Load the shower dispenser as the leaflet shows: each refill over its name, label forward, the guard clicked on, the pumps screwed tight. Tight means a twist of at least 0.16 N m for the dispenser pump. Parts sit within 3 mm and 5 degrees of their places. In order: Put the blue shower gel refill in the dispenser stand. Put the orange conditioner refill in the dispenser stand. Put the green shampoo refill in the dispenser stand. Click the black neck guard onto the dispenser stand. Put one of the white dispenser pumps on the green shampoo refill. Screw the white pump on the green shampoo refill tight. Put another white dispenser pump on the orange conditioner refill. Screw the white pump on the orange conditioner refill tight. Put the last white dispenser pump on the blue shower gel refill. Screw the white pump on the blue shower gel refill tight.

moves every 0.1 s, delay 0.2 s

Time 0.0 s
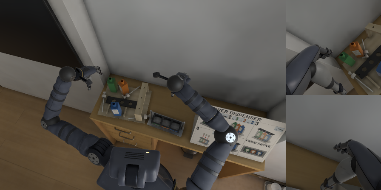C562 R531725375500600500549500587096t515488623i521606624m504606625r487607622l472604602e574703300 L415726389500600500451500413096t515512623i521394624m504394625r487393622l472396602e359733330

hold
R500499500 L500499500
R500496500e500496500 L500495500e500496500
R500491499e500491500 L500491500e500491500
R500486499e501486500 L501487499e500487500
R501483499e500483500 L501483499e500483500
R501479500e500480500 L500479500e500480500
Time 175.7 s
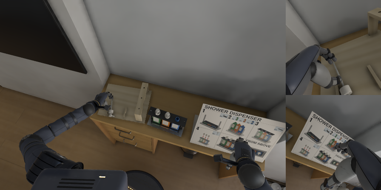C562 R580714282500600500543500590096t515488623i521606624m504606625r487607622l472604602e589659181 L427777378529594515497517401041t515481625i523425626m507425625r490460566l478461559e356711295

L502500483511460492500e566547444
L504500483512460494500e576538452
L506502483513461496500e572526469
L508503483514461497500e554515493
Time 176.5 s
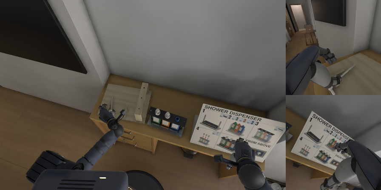C562 R580714282500600500543500590096t515488623i521606624m504606625r487607622l472604602e589659181 L427776365495574567588535468041t515481625i523425626m507425625r490460566l478461559e397741263

L507506488504488502500
hold
hold
hold
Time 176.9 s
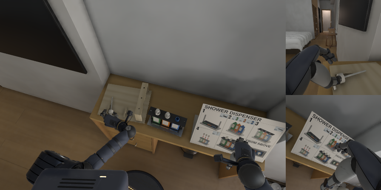C562 R580714282500600500543500590096t515488623i521606624m504606625r487607622l472604602e589659181 L428777359473565571592539499041t515481625i523425626m507425625r490460566l478461559e409741268

hold
hold
hold
L501500500
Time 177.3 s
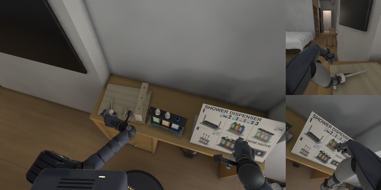C562 R580714282500600500543500590096t515488623i521606624m504606625r487607622l472604602e589659181 L428777360473566571592539498041t515481625i523425626m507425625r490460566l478461559e410741268

hold
hold
L499505503
L498510505499499500500
L496515508
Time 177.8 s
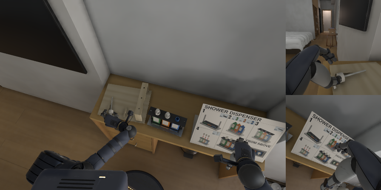C562 R580714282500600500543500590096t515488623i521606624m504606625r487607622l472604602e589659181 L428777360473566571592539498041t515481625i523425626m507425625r490460566l478461559e410741269

L496518509
L496518509
L497516508
L497512506
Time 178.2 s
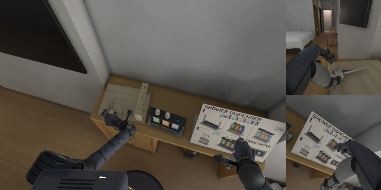C562 R580714282500600500543500590096t515488623i521606624m504606625r487607622l472604602e589659181 L427783363473566570592539499041t515481625i523425626m507425625r490460566l478461559e412741272

L498508503
hold
L500501501
Lt499502500
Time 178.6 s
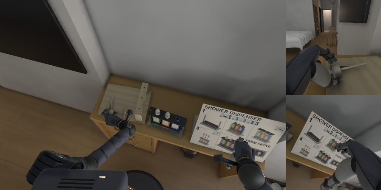C562 R580714282500600500543500590096t515488623i521606624m504606625r487607622l472604602e589659181 L426788365473566570592539499041t515481625i523425626m507425625r490460566l478461559e414741274

hold
L499501500t499496500i500505500m500504500
Lt499495500m500505500
L500501500i500506500m500505500
Lt500495500i500506500m500505500
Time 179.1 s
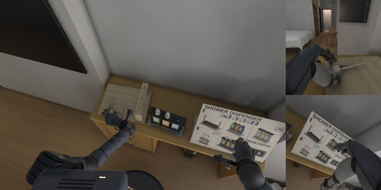C562 R580714282500600500543500590096t515488623i521606624m504606625r487607622l472604602e589659181 L426789365473566570592539499036t516479625i523428626m507427625r490460566l478461559e414741275

L500500500t500496500i500506500m500505500
Lt500495500i500506500m499500500
Lt500497499i500502499m500501499
Lt501491498i500504499m500504499r500500499l501500499
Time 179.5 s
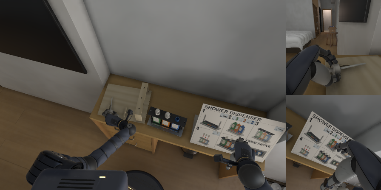C562 R580714282500600500543500590096t515488623i521606624m504606625r487607622l472604602e589659181 L426789365473566570592539499027t515475625i523434626m507432626r490460566l478461559e414741275

Lt501486496i499506498m500507498r500500497l501500497
Lt501485496i499507498m499507498
L499500500t501485496i499508497m499508497r500500497l501500497
Li499508498r500500497
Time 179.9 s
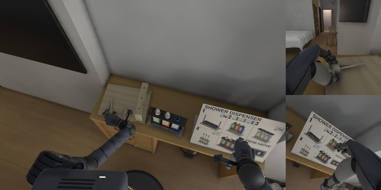C562 R580714282500600500543500590096t515488623i521606624m504606625r487607622l472604602e589659181 L426789365473566570592539499025t515473624i524435626m507432625r490460564l479460557e414741275

Lt500488497i499506498m500507498l500500498
Lt500490498i499505499m500506499r500500497l500500498
Ll500500498
L499497500r500499497l500499498
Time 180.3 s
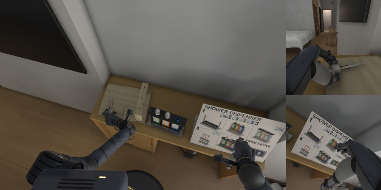C562 R580714282500600500543500590096t515488623i521606624m504606625r487607622l472604602e589659181 L426789365473566570592539499024t515473624i523435625m506432625r490460560l479460555e414741275

L499490500l500499498
L500477500
L500461500m500505498r499499499l500499499
L500448500e487501495
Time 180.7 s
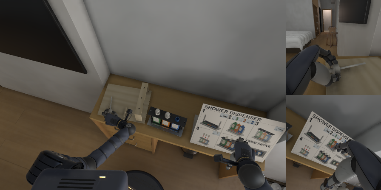C562 R580714282500600500543500590096t515488623i521606624m504606625r487607622l472604602e589659181 L426786365473566570592539499024t515474625i523436625m506433626r491459557l479459552e413741274

L500440500t501487497m500506498r499499499l500499499e488500499
L500437500t501486496i500506498r500498499e492499502
L500436500t501485496m500507497e497499506
L500435500i499507498e500499511
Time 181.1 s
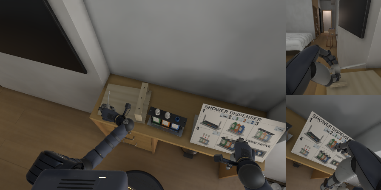C562 R580714282500600500543500590096t515488623i521606624m504606625r487607622l472604602e589659181 L426763365473567570592539498024t515473625i523436625m506433625r490458556l478458551e408741272

L500435500500500501500m500508497e503498515
L501435500499501501500e506496520
L504436500498503500500e509495524
L516445497494510501500e512495523
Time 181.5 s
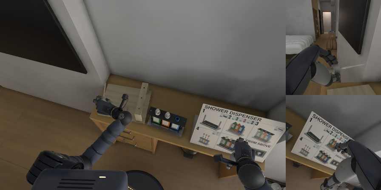C562 R580714282500600500543500590096t515488623i521606624m504606625r487607622l472604602e589659181 L426736365473567569592539498024t515473624i524436625m507433625r490457556l478458551e408741276

L534459493487522502500e515495518
L547475490482530504500e515496514
L551488489480534507500t500487497i499505499m500506498e514496511
L551496490480536510500t501486497i499506499m500507498e512496511
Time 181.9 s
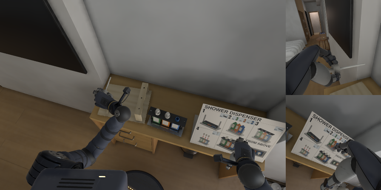C562 R580714282500600500543500590096t515488623i521606624m504606625r487607622l472604602e589659181 L434716363484574565590539478024t515473624i523436625m507433625r490457556l478458551e414738285

L549499491481537512500t501485496e511494513
L547500492483537514500m499508497e511493516
L546500492484537516500e512491518
L546500492487537519500e512490520
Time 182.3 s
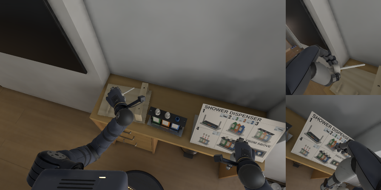C562 R580714282500600500543500590096t515488623i521606624m504606625r487607622l472604602e589659181 L458713357501590543553535423024t515473624i523436626m507432625r490457556l478458551e420736290

L546500491490537520500e512489521
L546501490492537521500e512488520
L546501490495537522500
L546501490498536522500
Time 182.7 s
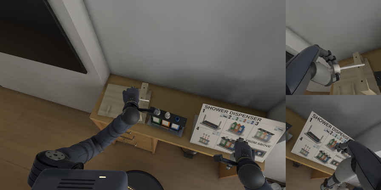C562 R580714282500600500543500590096t515488623i521606624m504606625r487607622l472604602e589659181 L475713352495596529503529404024t515473624i523436626m506433625r490457556l478458551e425732299

L547502489501536522500
L549502487505537521500
L550502486508537520500
L553503485510536519500
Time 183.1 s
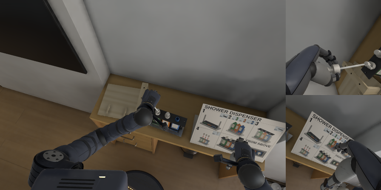C562 R580714282500600500543500590096t515488623i521606624m504606625r487607622l472604602e589659181 L497713347477590536439516422024t515473624i523436626m506433625r490457556l478458551e432726306

L557503484512536518500
L555509485512531514500
L550520487510523509500e512490505
L537527490506514505500e505491507
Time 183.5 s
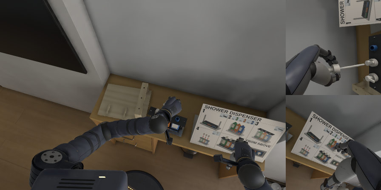C562 R580714282500600500543500590096t515488623i521606624m504606625r487607622l472604602e589659181 L519713340480575563406504466024t515473624i523436626m506433625r490457556l478458551e439719312

L519528496502506501500e498496506
L505521500500502499500
L499511501t501488497i499506498m500507498
Lt500490497i499505498m500506498
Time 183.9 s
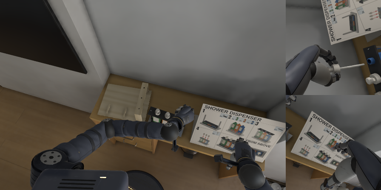C562 R580714282500600500543500590096t515488623i521606624m504606625r487607622l472604602e589659181 L533723337487569571401499483024t515473624i523436626m506433625r490457556l478458551e442716314

hold
L501500500i500504499
L500500500500500499500
L499500500500500497500
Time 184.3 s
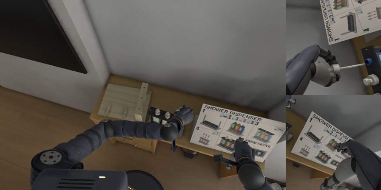C562 R580714282500600500543500590096t515488623i521606624m504606625r487607622l472604602e589659181 L532725337488569571401500483024t515473624i523436625m506433625r490457556l478458551e441716314

L498501500500500496500
L498501499500500496500
L499503499
L499507500
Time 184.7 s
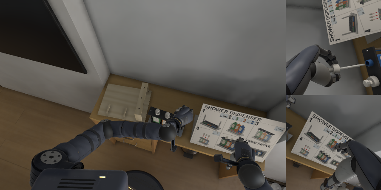C562 R580714282500600500543500590096t515488623i521606624m504606625r487607622l472604602e589659181 L532725337491570571401504483024t515473624i524436625m506433625r490457556l478458551e440717314

L500510500
L500512500
L500517500
L499526500
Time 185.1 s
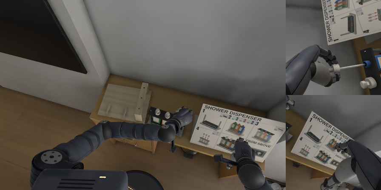C562 R580714282500600500543500590096t515488623i521606624m504606625r487607622l472604602e589659181 L532728336491570571402505483024t515473624i524436625m506433625r490457556l478458551e438719313

L499532500
L500535500500500499500
L500533500
L500530500e495505495
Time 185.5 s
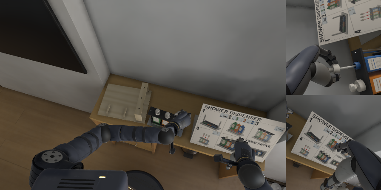C562 R580714282500600500543500590096t515488623i521606624m504606625r487607622l472604602e589659181 L532740337491570571402505483024t515473624i524436625m506433625r490457556l478458551e435722310

L500524500t502489498
L499517500
L499510499
hold
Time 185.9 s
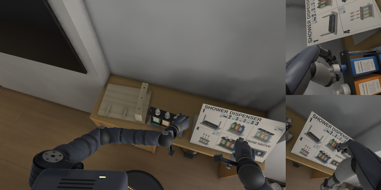C562 R580714282500600500543500590096t515488623i521606624m504606625r487607622l472604602e589659181 L532751337491570571402505483024t515473624i524436625m506433625r490457556l478458551e433724308

hold
L500500500
hold
Lt500495499i499502500m500504499
L499501500t501500500i500499500m500500501
Lt500502500i500499500m500499500
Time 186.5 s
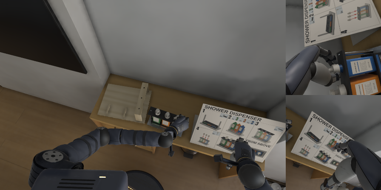C562 R580714282500600500543500590096t515488623i521606624m504606625r487607622l472604602e589659181 L532753336492570571402505483024t515473624i524436625m506432626r490457556l478458551e433725307

L499501500t500503500i500497500m500497500
Lt500504500i500496500m500496499
Lt500507500i500491500m500493499r500501502l500501501
L499498501498504500500t500507500i500491500r500503503l501503503
L498494502493511500500m500497500r500501505l500501504
L497493503488519500500r500501503l500501503
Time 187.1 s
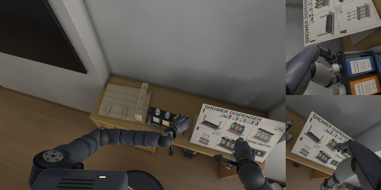C562 R580714282500600500543500590096t515488623i521606624m504606625r487607622l472604602e589659181 L532753336492570571402506483035t515478625i524430626m506426625r490457556l478458551e432725307

L496495504484525501500r500500502l501500505
L497496504482528502500r500500502e479475533
L498496504482529504500r500500502l501500504e487470532
L499497504483528505500r500500502l500500502
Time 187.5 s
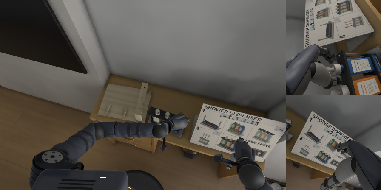C562 R580714282500600500543500590096t515488623i521606624m504606625r487607622l472604602e589659181 L532752337507580560400503507044t515483625i524424626m506423625r490459561l478461556e425720316

L499497505484527507500r500500502
L500498505484528509500r500500502
L501498505484529511500r500500502
L502499504486528512500
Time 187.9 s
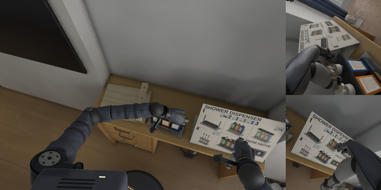C562 R580714282500600500543500590096t515488623i521606624m504606625r487607622l472604602e589659181 L531751337518591537409501542044t515483625i524424626m506423625r490459563l479461559e423707328

L502499502488526512500r500501501
L502500501490524511500
L501503501493519510500
L500505502496514508500
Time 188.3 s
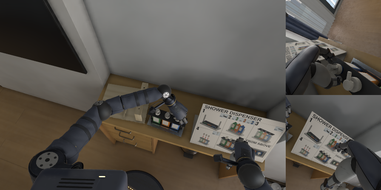C562 R580714282500600500543500590096t515488623i521606624m504606625r487607622l472604602e589659181 L531751338512599511433500574044t515483625i524424626m506423625r490459565l479461559e440698330

Le526485492
L499501501500502502500
hold
L499500500500500500500
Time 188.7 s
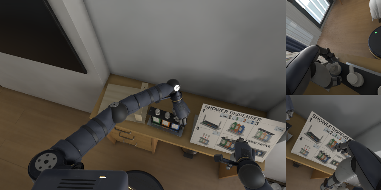C562 R580714282500600500543500590096t515488623i521606624m504606625r487607622l472604602e589659181 L532753338500600500455500589044t515483625i524424626m506423625r490460566l479461559e457689324

Lt500495500i500505500m500505500
Li500506500
Lt500495500i500506500m500505500
L500500500500499500500t500495500i500506500m500505500
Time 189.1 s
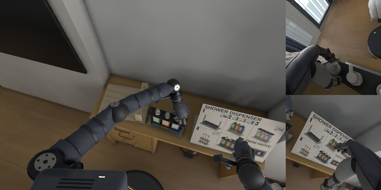C562 R580714282500600500543500590096t515488623i521606624m504606625r487607622l472604602e589659181 L531753339500600500455500589042t515482625i524425626m506425625r490460566l479461559e458689324

Lt500496500i500506500m500505500e498497504
Lt500495500i500506500m500505500
Lt500495500i500506500m500506500
L500500500t500498499i500502499m500501499
